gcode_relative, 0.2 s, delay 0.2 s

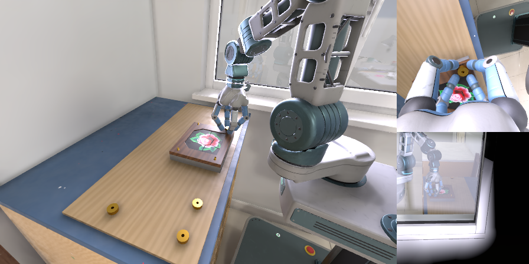R 399 -44 62, 0 0 -100, -53 85 0, 32, tips 0 -25 157, 25 0 157, 0 26 157, -25 0 157. Base. Camera 216 545 393, 40 -76 -51, -87 -49 4

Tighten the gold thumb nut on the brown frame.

G91 G1 X0.2 Y0.4 Z-0.3 A0.0 B0.0 C-0.6 S24.5
M100 (thumb) 0.0 3.4 0.0
M100 (index) -4.1 0.0 0.0
M100 (middle) 0.0 -4.1 0.0
M100 (ring) 3.5 0.0 0.1
